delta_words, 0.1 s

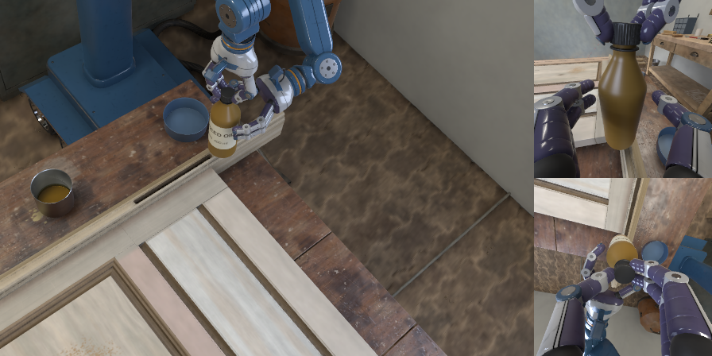R 79 1009 795, 0 100 0, -84 0 54, 18, tips 0 -18 144, 12 17 146, -12 18 146. L 87 1089 798, -84 18 -51, -51 6 86, 80, tips 0 50 146, 12 -47 147, -12 -47 147. Camera 1315, 13 85 51, 99 -15 0

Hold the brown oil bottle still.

R up 1 close 15t500533480i500472486m500470485 L left 3 near 3 tipaway 0 close 12t500495500i500504500m500504500
